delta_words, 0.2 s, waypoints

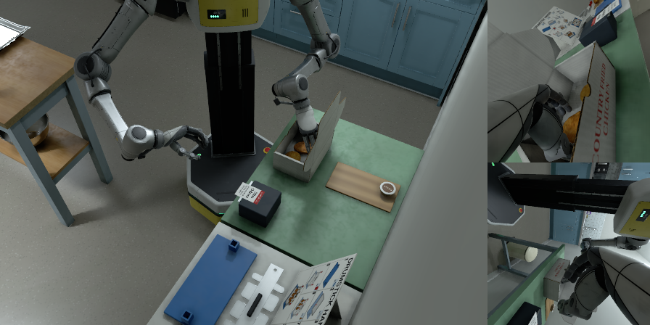R -169 1281 1067, 81 50 -30, 35 0 94, 42, tips 14 22 134, 25 80 135, 6 80 135, -11 80 131. L 235 1408 1216, 21 98 0, -23 5 97, 66, tips 12 -11 134, 25 -92 136, 7 -95 135, -11 -88 131. Base. Camera 1449, -1 78 62, 100 1 0

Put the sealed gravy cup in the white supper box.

R right 0 tipaway 0t500499500i500499500m500499500r500500500 L left 4 up 40 near 5 tipnear 2 cw 2 tipleft 1 open 17t498510500i500491500m500491500r500487500 B500500500
